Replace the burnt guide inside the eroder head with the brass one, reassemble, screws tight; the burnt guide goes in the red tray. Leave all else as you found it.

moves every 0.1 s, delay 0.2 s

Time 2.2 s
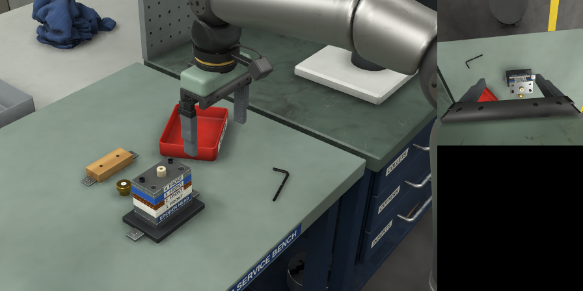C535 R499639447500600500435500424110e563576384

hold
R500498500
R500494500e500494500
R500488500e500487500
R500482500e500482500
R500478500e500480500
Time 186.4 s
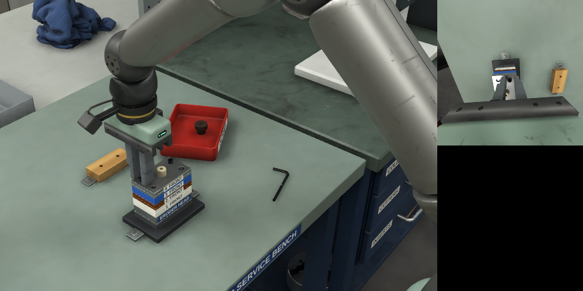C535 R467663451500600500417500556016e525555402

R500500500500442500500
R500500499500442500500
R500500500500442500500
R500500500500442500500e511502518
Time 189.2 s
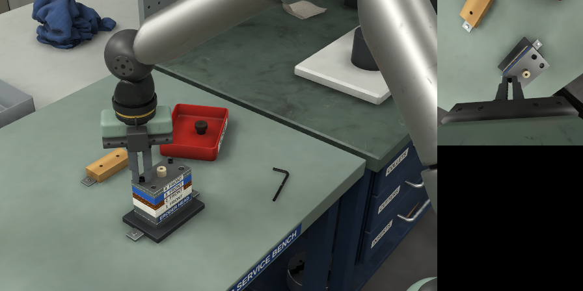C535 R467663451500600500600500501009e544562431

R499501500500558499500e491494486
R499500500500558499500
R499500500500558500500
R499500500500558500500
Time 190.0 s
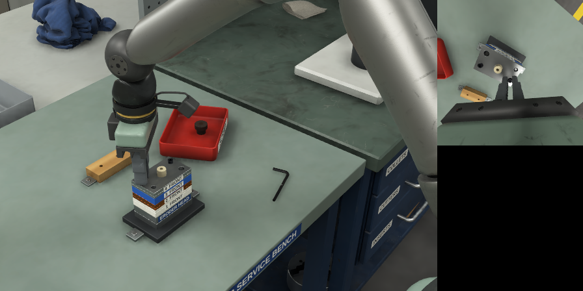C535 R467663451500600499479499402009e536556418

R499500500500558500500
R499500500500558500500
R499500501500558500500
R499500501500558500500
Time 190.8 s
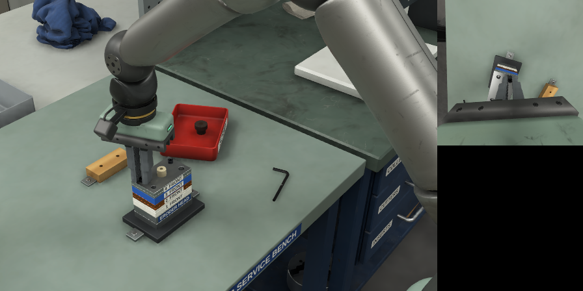C535 R467664451500600499409500542009e527555405

R500500500500558500500
R500501500500558500500
R500501500500558500500
R500501500500554499500
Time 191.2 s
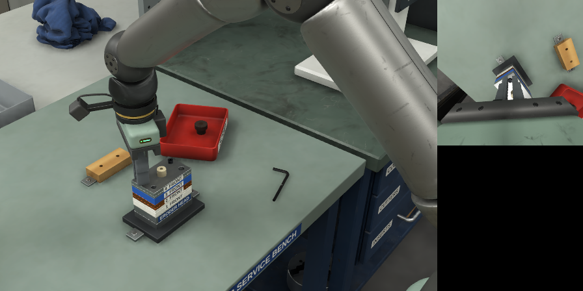C535 R467664451500600500477500597009e522555399

R500500500500534499500
R500500500500507500510
R500500500500476500507
R500500500500453500500
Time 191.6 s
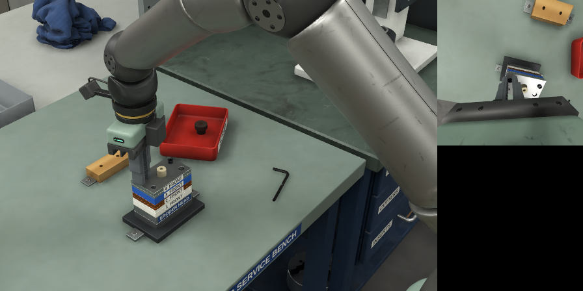C535 R467664451500600499538501592009e518557394

R500500500500443500500
R501500500500442500500
R500500500500442500500e513497517
R500500500500442501500
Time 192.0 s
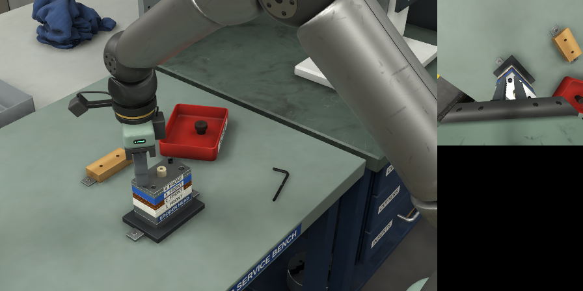C535 R467664451500600500470500595016e521556398

R500500501500442501500
R500500500500441500500
R500500500500441500500
R500500500500442500500
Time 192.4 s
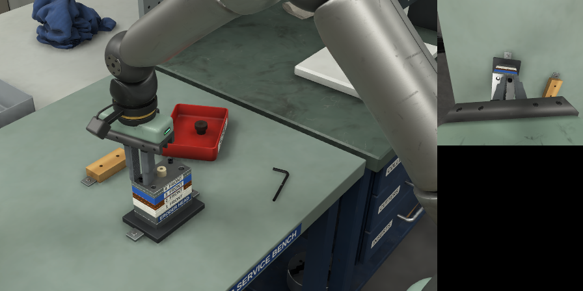C535 R467664451500600500407500536016e526555404

R500500500500442500500
R500500500500442500500
R500500500500442500500
R500501500500442500500
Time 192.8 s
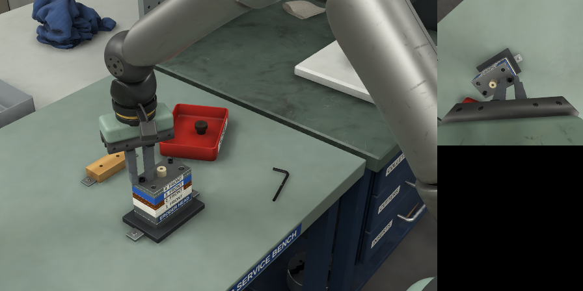C535 R467664451500600500414500449016e531555410

R500501500500442500500
R500500500500442500500
R500499500500441500500
R500500500500441500500
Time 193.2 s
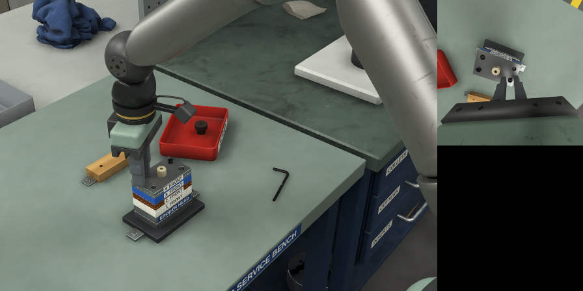C535 R467664451500600500486500401016e535556416

R500501500500442500500e511507518
R500500500500442500500
R500500500500442500500
R500500500500442500500
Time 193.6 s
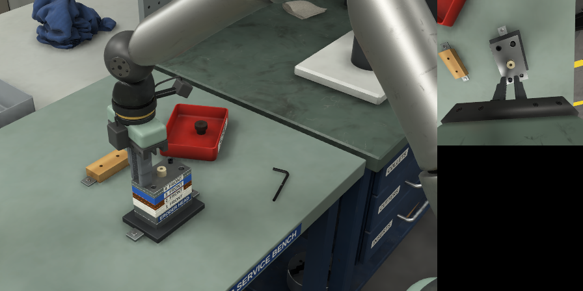C535 R467664451500600500568500427016e539558423

R500500500500442500500
R500500500500442500500
R500500500500441500500
R500500500500445500500
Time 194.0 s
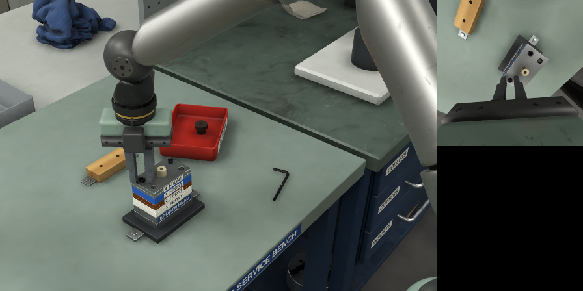C535 R467664451500600500600500508016e544562430

R500500500500467500500
R500500500500489500500
hold
hold
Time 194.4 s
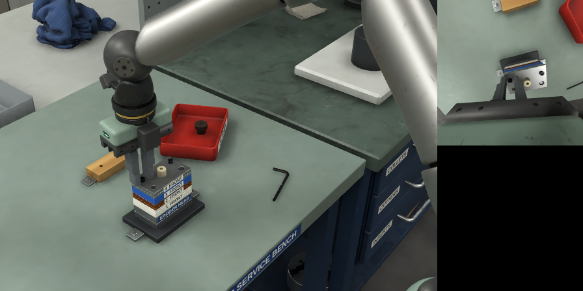C535 R467664451500600500576499566016e547565436

R500501500499524500484
R500501499499547500500e495492490
R500500499500553500500
R500499499500553500500
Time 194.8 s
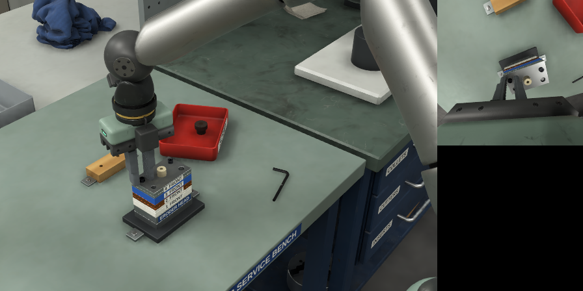C535 R467664451500600499589500545009e546565435

R500499499500554500500
R500499499500555500500
R500499499500554499500
R499499499500554499500
